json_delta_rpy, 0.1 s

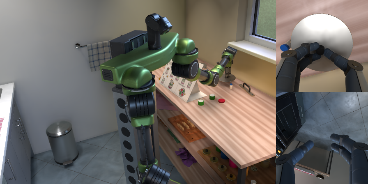R 350 -620 905, 28 -42 -87, 36 88 -31, 36, tips 0 -27 145, 12 26 147, -12 26 147. L 94 939 849, 0 1 -100, -52 85 0, 5, tips 0 11 143, 12 -14 146, -12 -8 144. Base. Camera 701 -1019 1762, -55 70 -45, 81 58 -9

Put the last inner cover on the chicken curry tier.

{"left": {"position": {"x": 5.8, "y": -23.2, "z": 4.6}, "grip": 0.00, "index": {"index_x": 0.0, "index_y": 0.7, "index_z": -1.6}}}
